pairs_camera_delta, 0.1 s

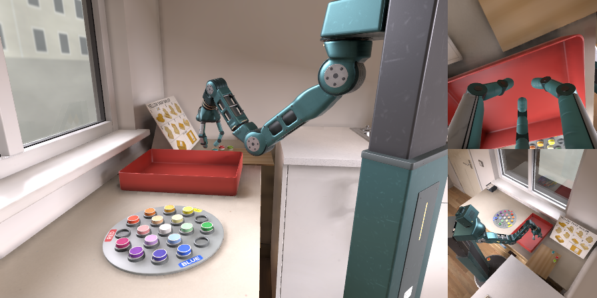R -63 -25 1183, 1 96 27, 54 22 -81, 37, tips 0 -27 153, 24 14 153, -24 14 153. Base. Camera 1239, -1 -96 -27

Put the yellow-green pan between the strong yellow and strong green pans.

position x=+16 y=-15 z=+53 rotation rx=+0.3 ry=+3.7 rz=+1.6 grip=-1 thumb thumb_x=+0 thumb_y=+1 thumb_z=+0 index index_x=-1 index_y=+0 index_z=+0 middle middle_x=+0 middle_y=+0 middle_z=+0 | base forward=+0 left=+0 turn_left=+0.0
